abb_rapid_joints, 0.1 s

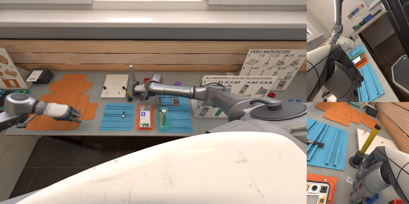R joints 34 34 -61 93 53 -41 7, 577 -53 12, -13 15 -98, 62 78 3, 3, tips 17 37 122, 19 66 123, 6 47 79, -11 43 71. L joints 44 74 -80 88 -33 64 59, 451 300 161, -10 -30 -95, 30 90 -31, 0, tips 23 -48 87, 19 -51 134, 6 -47 80, -11 -44 71. Torso joints 826. Base. Head -18 60. Camera 119 -19 744, 47 -16 -87, -31 -95 0
T_ROB_R: MoveAbsJ [33.6,33.6,-61.0,92.5,52.7,-41.0,7.0], vmax, fine, tool0;
T_ROB_R: g_MoveTo 3.3;
T_ROB_R: Set_thumb [17.5,37.2,121.9];
T_ROB_R: Set_index [18.5,66.3,123.4];
T_ROB_R: Set_middle [6.5,47.0,79.4];
T_ROB_R: Set_ring [-10.8,43.0,71.1];
T_ROB_L: MoveAbsJ [43.6,74.0,-80.4,88.2,-33.2,63.8,59.4], vmax, fine, tool0;
T_ROB_L: g_MoveTo 0.0;
T_ROB_L: Set_thumb [22.5,-47.8,86.5];
T_ROB_L: Set_index [19.1,-51.3,134.4];
T_ROB_L: Set_middle [6.2,-46.7,79.9];
T_ROB_L: Set_ring [-10.7,-43.5,71.1];
Set_torso [825.5];
Set_base [0.0,0.0,0.0];
Set_head [-18.1,59.9];

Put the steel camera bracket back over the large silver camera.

T_ROB_R: MoveAbsJ [32.9,32.9,-60.5,91.3,50.8,-40.4,8.1], vmax, fine, tool0;
T_ROB_R: g_MoveTo 0.0;
T_ROB_R: Set_thumb [17.4,41.5,120.9];
T_ROB_R: Set_index [19.0,62.4,121.4];
T_ROB_R: Set_middle [6.3,47.1,79.2];
T_ROB_R: Set_ring [-10.8,43.0,70.1];
T_ROB_L: Set_thumb [23.0,-47.8,86.6];
T_ROB_L: Set_index [18.6,-52.2,134.4];
T_ROB_L: Set_middle [6.2,-46.7,79.8];
T_ROB_L: Set_ring [-10.6,-43.5,71.0];
Set_head [-17.9,59.9];
